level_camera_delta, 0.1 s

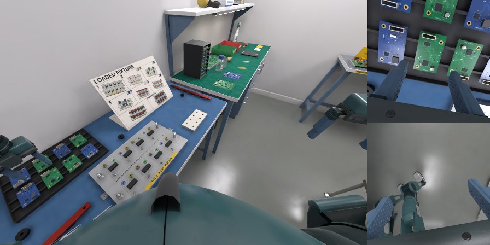R 420 267 200, 0 100 0, 96 -1 -29, 110. L -544 435 192, 0 100 0, 57 0 82, 60. Base. Camera 536, 0 72 70, 100 0 0

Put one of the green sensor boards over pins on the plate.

R500500500500500500500 L499512500 B500500500
